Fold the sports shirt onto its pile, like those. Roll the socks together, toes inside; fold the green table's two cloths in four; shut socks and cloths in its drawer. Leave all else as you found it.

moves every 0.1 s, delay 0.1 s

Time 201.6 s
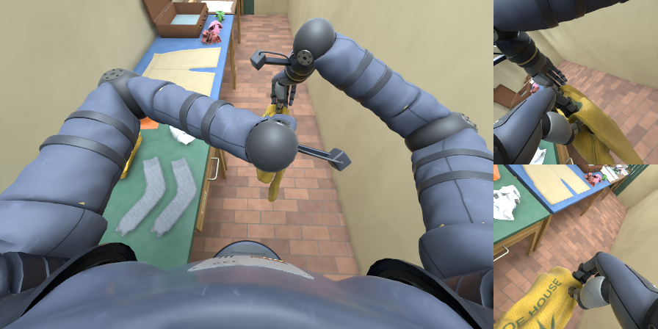C558 R525586357502599485485515598000t515541623i521556626m504556625r487551622l472552610e597561307 L524587320506597522470522407000t518456621i521440625m504441625r487446621l472444609e441551324 E503558

B568500500
B571500501
B572500501
B572500501
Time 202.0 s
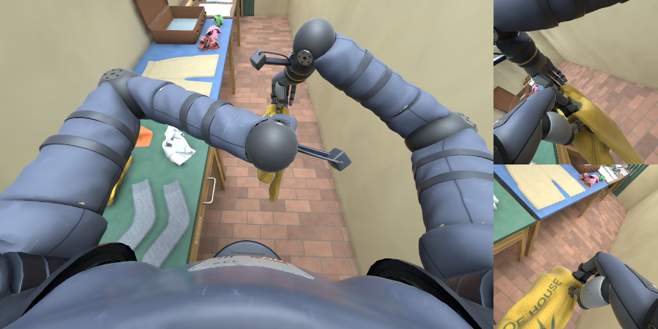C558 R525586357502599485484515598000t515541623i521556626m504556625r487551622l472552610e597561307 L524587320506597521470522407000t518456621i521440625m504441625r487446621l472444609e441551323 E503558

B571500500
B569500500
B566500500
B562500500
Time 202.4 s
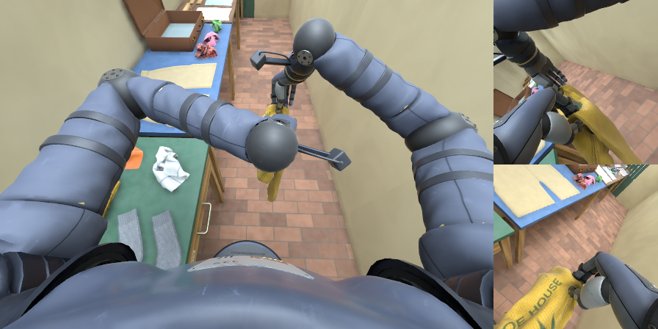C558 R525586357502599485484516598000t515541623i521556626m504556625r487551622l472552610e597561306 L524587320506598521470522407000t518456621i521440625m504441625r487446621l472444609e441551323 E503558

B558500500
B552500501
B546500501
B540500500
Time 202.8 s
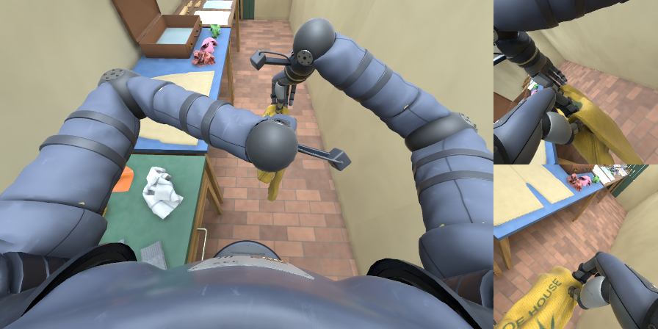C558 R525587357502599484484516598000t515541623i521556626m504556625r487551622l472552610e597561306 L524587320506598521470522407000t518456621i521440625m504441625r487446621l472444609e441551323 E503558

B532500500
B524500500
B516500500
B508500500
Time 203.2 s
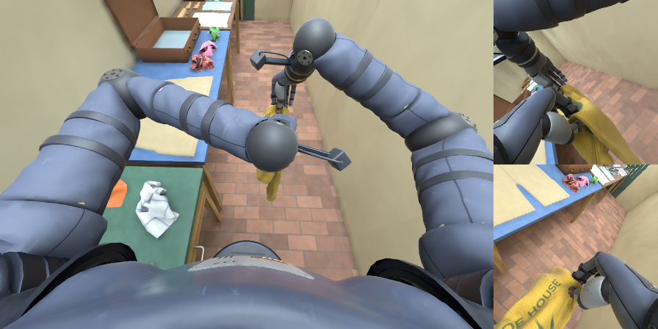C558 R525587357502599484484516598000t515541623i521556626m504556625r487551622l472552610e597561306 L524587320506598521470522407000t518456621i521440625m504441625r487446621l472444609e441551322 E503558

B502500502
B500500507
B500500514
B500500521
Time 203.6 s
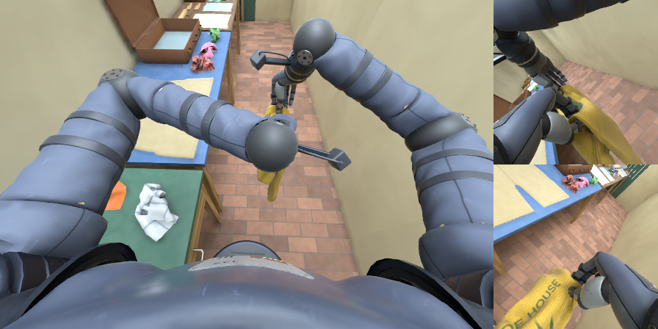C558 R525586357502599485484515598000t515541623i521556626m504556625r487551622l472552610e597561307 L524587320506597521470522407000t518456621i521440625m504441625r487446621l472444609e441551323 E503558

B500500527
R498500500 B500500534
L499499499 B499500540
B499500546
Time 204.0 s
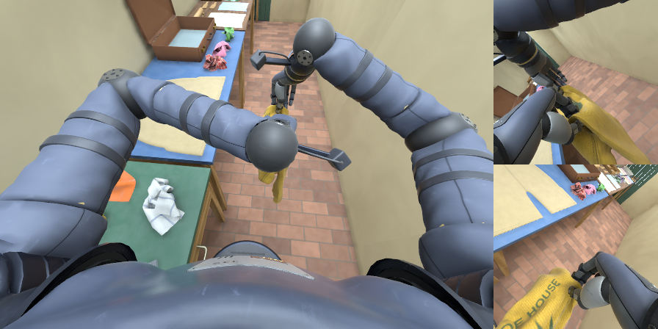C558 R525586357502599485484516598000t515541623i521556626m504556625r487551622l472552610e597561306 L524587320506597521470522407000t517456621i521440625m504441625r487446621l472444609e441551323 E503558

B500500551
L499500500 B500500556
R499500501 B500500561
Rr500499500 B500500566
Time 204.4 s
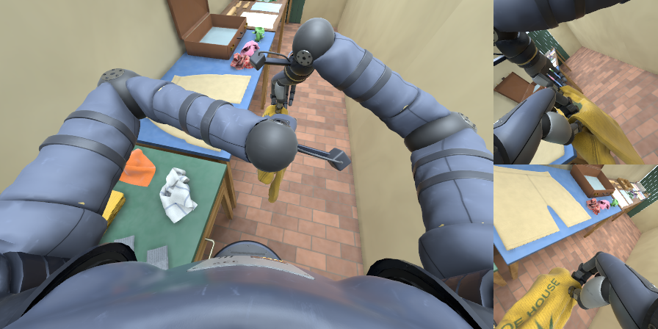C558 R525586357502599485484515598000t515541623i521556626m504556625r487551622l472552610e597561307 L524587320506597521470522407000t517456621i521440625m504441625r487446621l472444609e441551323 E503558

B500500570
B500500574
B500500577
B500500580
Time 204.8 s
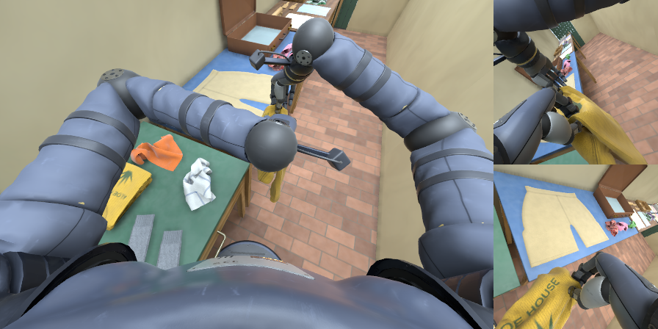C558 R525586357502599485484516598000t515541623i521556626m504556625r487550622l472552610e596561307 L524587320506597521470522407000t517456621i521440625m504441625r487446621l472444609e441551323 E503558

B500500582
R499499500 L499499499 B500500585
Rl500499500 B500500586
Ri499487495 B500500587
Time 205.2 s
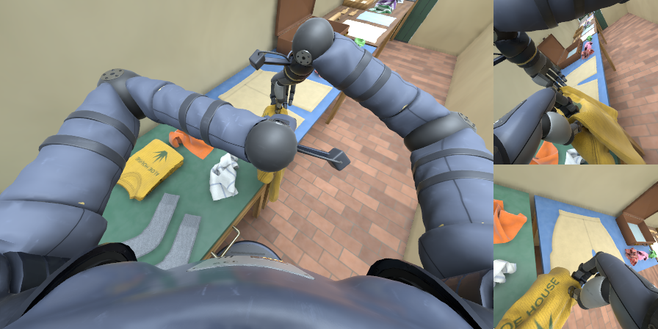C558 R525586357502599485485516598000t516541623i521556626m504555625r487550622l472552610e596561307 L524587320506598521470522407000t517456621i521440625m504441625r487446621l472444609e441551323 E503558

B500500587
B500500587
R500500499 B500500586
B500500585
